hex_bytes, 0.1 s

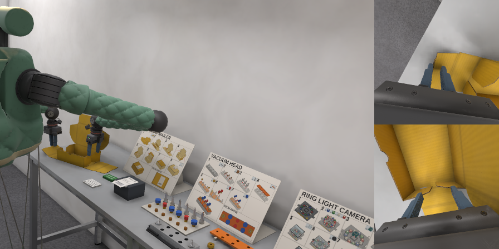R -488 775 2133, -9 99 5, 43 -1 90, 69. L -787 809 2301, 9 100 -4, 90 -9 -43, 19. Base. Camera 1704, 3 25 97, 99 -11 0

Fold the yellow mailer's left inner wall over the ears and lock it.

8008008008008008005C980288079680785D807D61800800800
